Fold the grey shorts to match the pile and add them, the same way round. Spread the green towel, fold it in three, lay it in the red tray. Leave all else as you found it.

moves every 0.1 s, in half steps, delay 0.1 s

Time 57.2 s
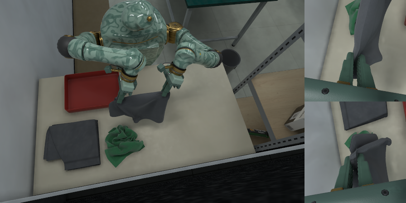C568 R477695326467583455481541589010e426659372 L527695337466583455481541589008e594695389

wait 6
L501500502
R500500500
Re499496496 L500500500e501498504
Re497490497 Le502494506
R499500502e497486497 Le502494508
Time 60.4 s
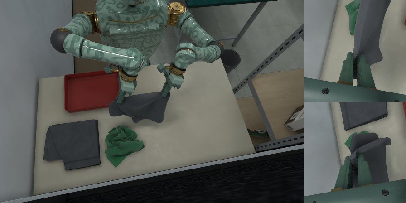C568 R477695326467583455481541589010e425648370 L527695337466583455481541589008e595688397

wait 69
B501496493
B503486479
B506474461
B507465446
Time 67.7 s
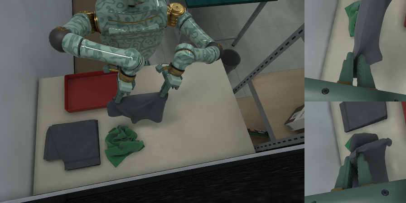C568 R472695326465583456483541590010e421648371 L523695335465583456483541590008e591688393

B508460439
B508460440
B507465447
B505475461
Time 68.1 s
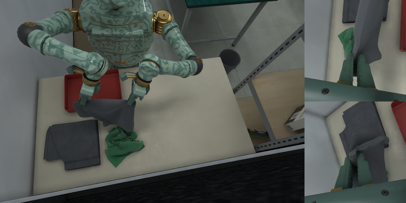C568 R437695323460583462497541591010e390648377 L488695325459583462497540591008e562688370

B503487480
L509498504
hold
hold
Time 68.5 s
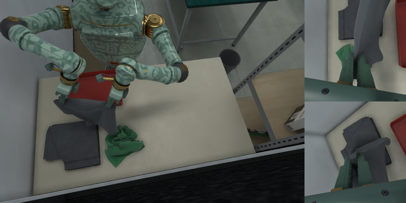C568 R415695325456583466505541591010e377648381 L466695322456583466505541591008e547688362

hold
hold
hold
hold
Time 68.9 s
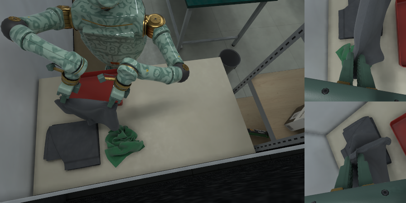C568 R415695325456583466505541591010e377648381 L467695322456583466505541591008e548688362

hold
hold
hold
hold
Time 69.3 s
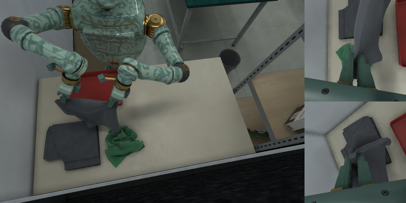C568 R416695325456583466505541591010e377648381 L467695322456583466505541591008e548688362

L501498502
hold
hold
hold
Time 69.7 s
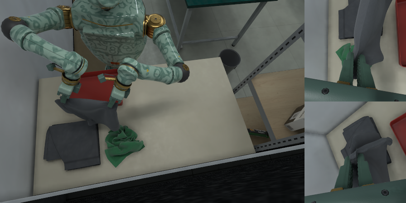C568 R416695325456583466505541591010e377648381 L467695322456583466505541591008e548688362

hold
hold
hold
hold
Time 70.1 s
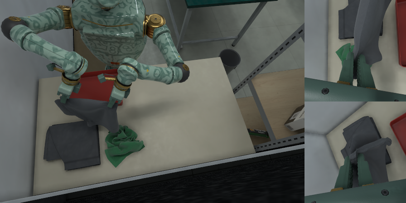C568 R416695325456583466505541591010e377648381 L467695322456583466505541591008e548688362

hold
hold
hold
hold
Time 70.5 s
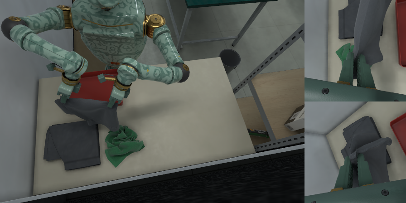C568 R416695325456583466505541591010e377648381 L467695322456583466505541591008e548688362

hold
hold
hold
hold
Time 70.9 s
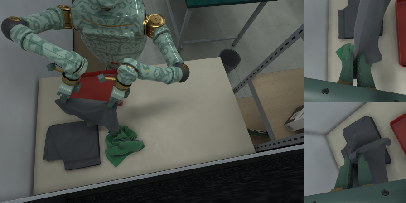C568 R416695325456583466505541591010e377648381 L467695322456583466505541591008e548688362

hold
hold
hold
hold
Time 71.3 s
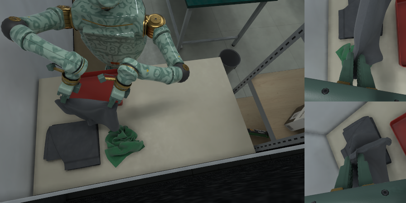C568 R416695325456583466505541591010e377648381 L467695322456583466505541591008e548688362

hold
hold
R487498474496494499500 L488498485495494497500
R474498449489488497500 L473498466489488497500
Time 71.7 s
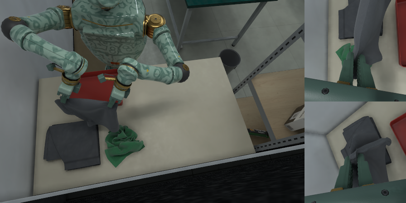C568 R416695325456583466505541591010e377648381 L467695322456583466505541591008e548688362

R465500437486486495500 L464498458486486495500
R467498438486486495500 L467500459486486495500
R472498439487486497500 L471498460487486497500
R472496441487486497500 L473498459487486497500
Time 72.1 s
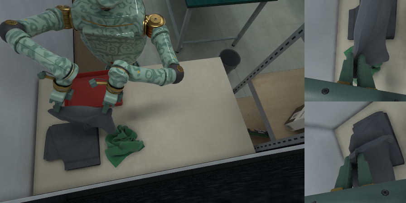C568 R410695315461582457499546589010e372652380 L461695315461581457499547588008e540687360

R472498441487486497500 L471498460487486497500
R473498443487488497500 L471498460487488497500
R475500444487488497500 L475498461487490497500
R476500446487490497500 L477498460487490497500
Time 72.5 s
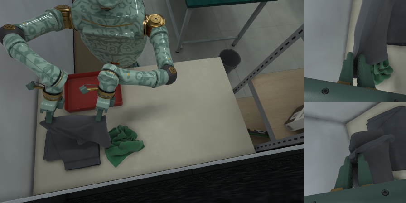C568 R405695302468578447492554584010e368657379 L455695306468578447492554584008e531687358

R476498448487490497500 L477500460487490497500
R479498450487492497500 L476500463487492497500
R479500452487494497500 L478500462487494497500
R482500453487494497500 L482500461487494497500
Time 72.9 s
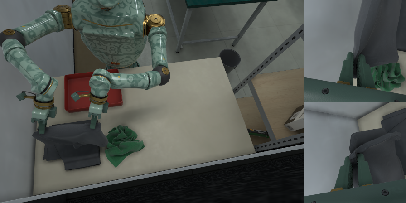C568 R399695289474573437487562578010e366662378 L450696296474574437487562578008e523686357

R482500455487494497500 L482500463487496497500
R482500455487498497500 L482500463487498497500
R485502456487500497500 L482502463487498497500
R487502458489498497500 L484504463487498497500
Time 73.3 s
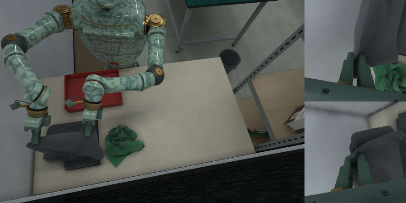C568 R395696278478568430486568572010e366667376 L446696288478569431487568572008e517687357

R485504458489498497500 L485504465487500497500
R483506459487500497500 L485506465489500497500
R486508460487500497500 L487510464489500497500
R486512462487500497500 L487512464487500497500
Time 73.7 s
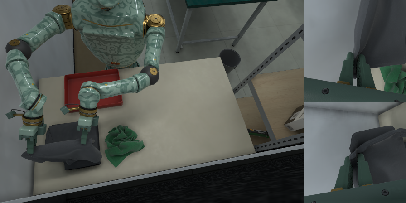C568 R392698270480564426488573567010e369672374 L443697281480564426488574566008e510687357

R487514464487500499500 L489512464487500499500
R489514464489500499500 L489514464487500499500
R489514464489500499500 L490516463487502499500
R489516466487500499500 L490518463487502499500
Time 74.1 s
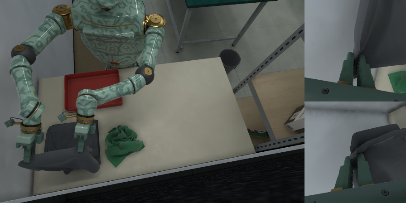C568 R389701260481557420489579560010e372677371 L439701271481557420489579560008e505688358

R491518467487500499500 L491520465487500499500
R490518468487502499500 L491520465489500499500
R492520469489502499500 L493520465489500499500
R495518472489500499500 L495518466489500499500
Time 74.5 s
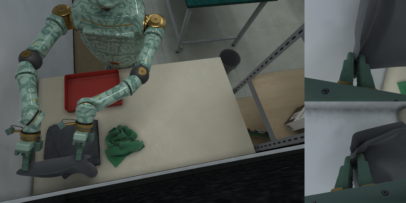C568 R387705254481552417490583554010e377683369 L438705264482552417490584554007e499690359

R498510484 L497512480492500500500
hold
R501494502498500501500
hold
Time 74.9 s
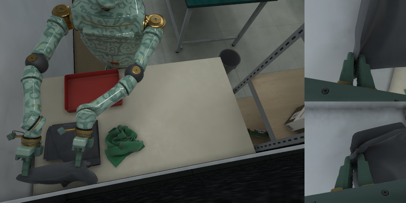C568 R386709249482547414491586550010e382686367 L436709258482547414491586549007e493690361

hold
R499498502
hold
L503496503
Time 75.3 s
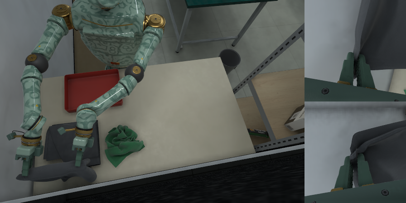C568 R386708249482547414490587549010e381686367 L436709258482547414490586549007e493690361

hold
hold
hold
hold
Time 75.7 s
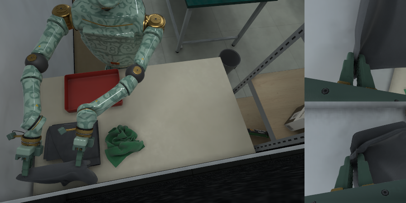C568 R386708249482547414490587549010e381686367 L437708259482547414490586549007e494691360

hold
hold
hold
hold
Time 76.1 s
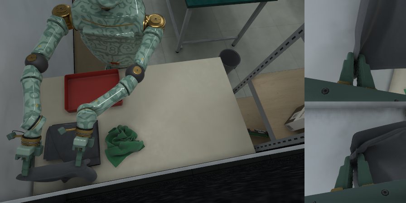C568 R386708249482547414491587549010e381686367 L437708259482547414490586549007e494691360

hold
hold
hold
hold
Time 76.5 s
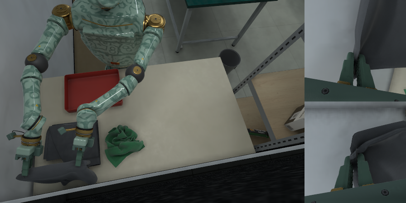C568 R386708249482547414491587549010e381686367 L437708259482547414490586549007e494691360

hold
hold
hold
hold
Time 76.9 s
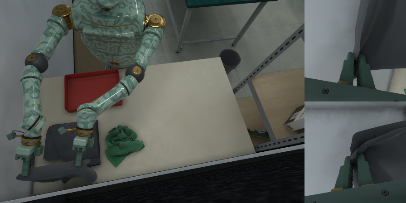C568 R386708249482547414491587549010e381686367 L437708259482547414490586549007e494691360

hold
hold
hold
hold
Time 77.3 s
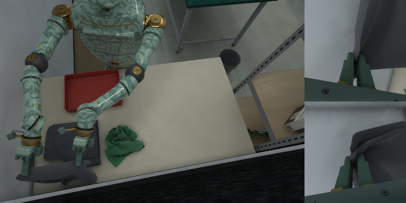C568 R386708249482547414491587549010e381686367 L437708259482547414490586549007e494691360

hold
hold
hold
hold
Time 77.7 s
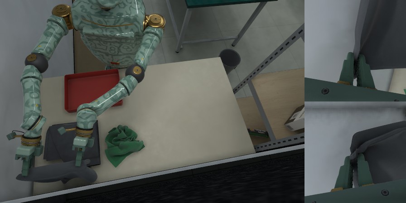C568 R386708249482547414491587549010e381686367 L437708259482547414490586549007e494691360

R499500504 L500500506500500500500
R498504509502500501500 L498502509502500499500
R498508515504500501500 L499506513504500501500
R498508517506500500500 L498510515506500500500
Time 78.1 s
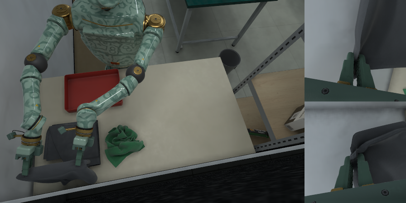C568 R386709249481548414490586550010e380686368 L437709259482548414491586550007e494691360

R499512519508500500500 L499514519506500500500
R499514519509500502500 L497514521507500502500
R498518523509500502500 L498518523509500502500
R494520526511500503500 L496522526513500503500
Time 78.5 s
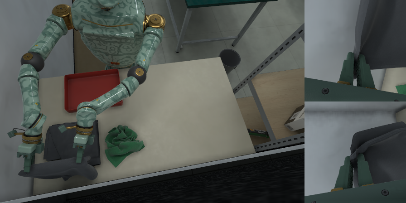C568 R385712253481552417490583554010e376686369 L436712263481552417490583554007e497693360

R493526531515500502500 L495526528513500503500
R494528533515500502500 L496530532515500502500
R496530534515500502500 L496530534515500502500
R494530534515500502500 L494530534513500503500
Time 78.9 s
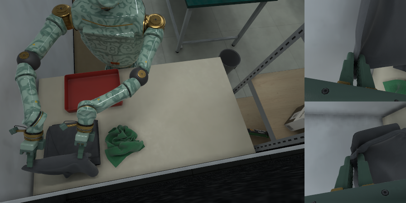C568 R384718259480559422488578562010e371685370 L435718268480559422488578562007e499696359

R495532536515500502500e479508507 L494532534513500503500
R493534537513500503500 L495532536515500502500
R495534538513500503500 L493534537515500502500
R494532539515500502500 L494534539513500503500
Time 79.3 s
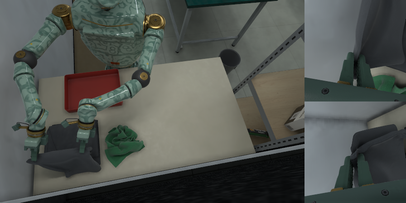C568 R383724265479566428487571569010e366687372 L434724275479566428487572569007e501700359

R494534539515500502500 L494536541513500503500e510514497
R493534537513500503500 L495534536513500503500
R496522526509502502500 L496522524509500502500
L499508511
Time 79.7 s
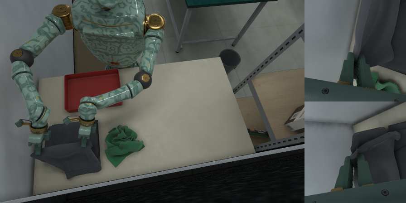C568 R381732273478573435485563576010e362687374 L432732283477573435485563576007e504703359

L501498504502500499500
hold
hold
hold
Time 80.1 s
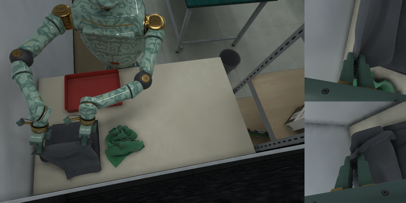C568 R381734275477574437486562578010e362687374 L432734285477574437485561577007e504704359

hold
hold
R502496501
hold
R501496502
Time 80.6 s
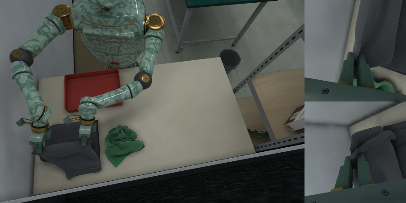C568 R381733275477574437486562577010e362687374 L432733284477574437485561577007e504704359

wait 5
R502486493496500499500 L500486494496500499500
R502476485491500498500 L502476485491500498500
R503474481491500498500 L503476481491500498500
R505482480489500499500 L505482480491500498500
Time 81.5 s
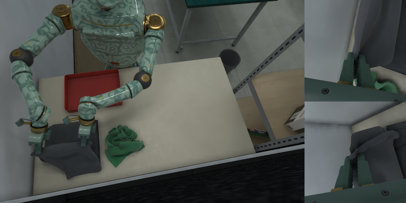C568 R382732274477573435486563576010e362687374 L432732283477573435486563576007e503703359

R506488474489500499500 L506488474489500499500
R507494469487498499500 L508494469487500499500
R507496465487500499500 L507496465487500499500
R507500465487500499500 L507498465489500497500
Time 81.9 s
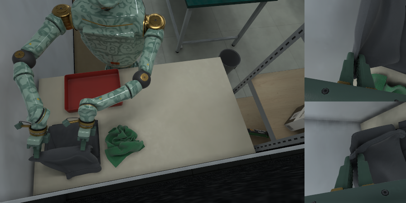C568 R383729268478569431487568572010e365688373 L433729278478569430487568572007e502701359

R507498469491500498500 L507498471491500498500
R503500481493500498500 L505500480494500500500
R502506491 L504506491
R500510500500500500500 L500512500
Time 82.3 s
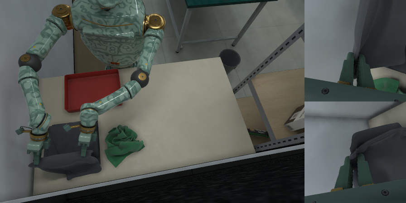C568 R384729261479564426488573567010e371691370 L434729271479564426487573567007e500701360

R500516506502500501500 L498518507502500501500
R499520511505500503500 L499520511504500501500
R500516508504500501500 L500514508504500501500
hold
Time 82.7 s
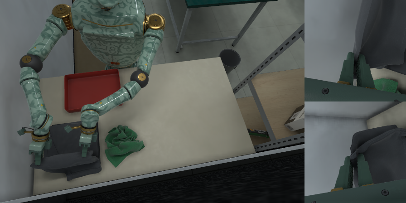C568 R384732261479564426487573567010e371692370 L434732271479564426487573567007e499703360

R501498502
hold
hold
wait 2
R497500513504500501500 L498500515502500499500
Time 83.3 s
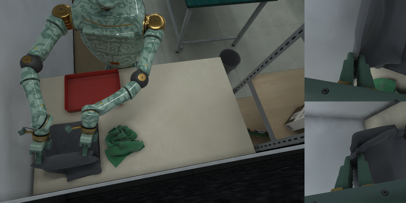C568 R384734262479565427487572568010e371692370 L434734271479565427487572568007e499703360

R494502526507500502500 L497502528506500500500
R494502534509500502500 L496504532509500502500
R494504534509500502500 L494506533509500502500
R496506534511500501500 L494506534511500501500
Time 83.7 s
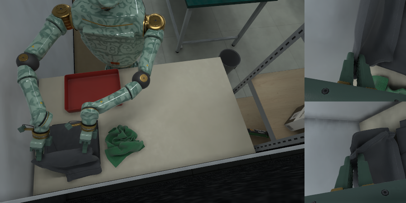C568 R383734266478568430486569571010e368691372 L434734276478568430487569571007e501704360

R494508534511500501500 L494506534511500501500
R495508536511500501500 L494510534511500501500
R493510537511500501500 L495512536511500501500
R493514537513500503500 L493514537513500503500
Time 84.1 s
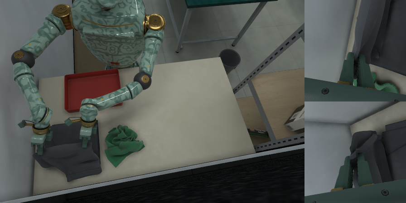C568 R382737274477573436485563576010e363689374 L432737284477573436486563576007e503706360

R493516537513500503500 L493514537513500503500e506504498
R495516538513500503500 L494518539513500503500
R494518539513500503500 L495518538513500503500
R494520539515500502500 L495522536513500503500
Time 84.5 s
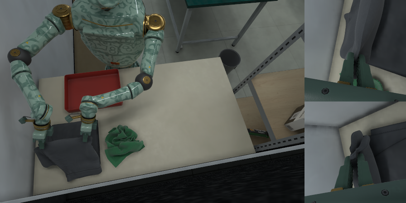C568 R380740282476578442484555582010e359688376 L431740291476578443485555582007e505708360

R493522537513500501500 L495524536513500501500
R495526536513500503500 L493526537513500501500
R495528536513502503500 L493526537513500503500
R494528534513502503500 L495528536513500503500
